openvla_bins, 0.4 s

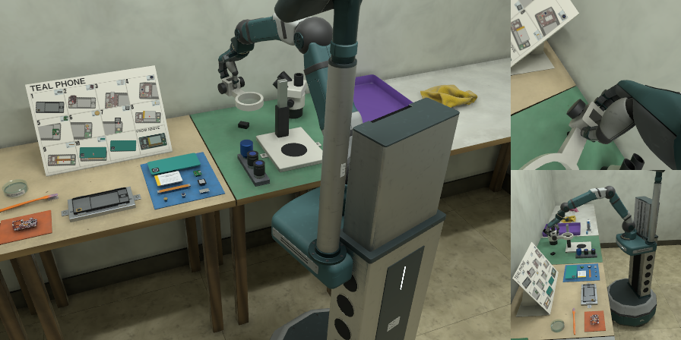R -87 -306 1774, 8 80 60, -58 -45 68, 38, tips 15 20 125, 21 73 125, 4 73 125. Base. Camera 947, -2 -83 -56

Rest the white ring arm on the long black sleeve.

172 95 87 124 144 142 61 128 128 128 128 128 128 128 128 128 128 128 128
